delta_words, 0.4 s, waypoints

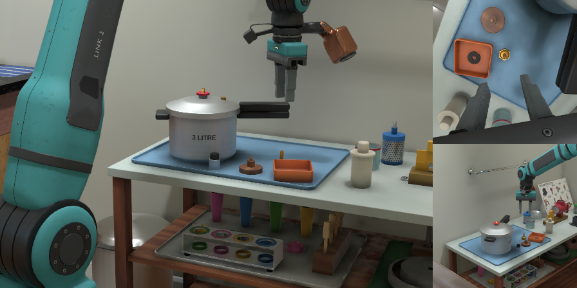R 159 311 1552, 0 100 0, -34 0 94, 41. Camera 488, 0 27 96, 100 -1 0

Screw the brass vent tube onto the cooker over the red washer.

R left 2 down 19 near 1 cw 28
